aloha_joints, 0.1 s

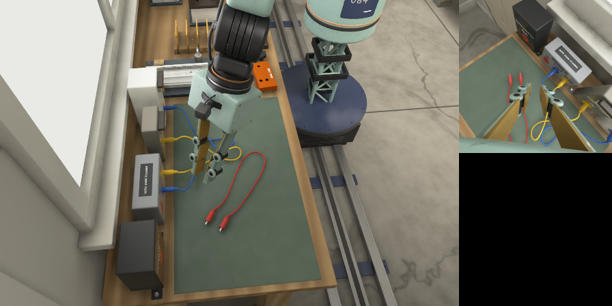R joints 37 54 94 -21 13 32, 774 -589 847, 21 -26 -94, -75 -66 1, 27. Torso joints 171. Base. Camera 1226 -573 1546, -58 6 -82, 10 100 0
[0.640, 0.947, 1.645, -0.370, 0.229, 0.555, 0.15, 0.171, 0.000, 0.000, 0.000]

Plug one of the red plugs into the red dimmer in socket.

[0.636, 0.967, 1.605, -0.139, 0.219, 0.204, 0.15, 0.171, 0.000, 0.000, 0.000]
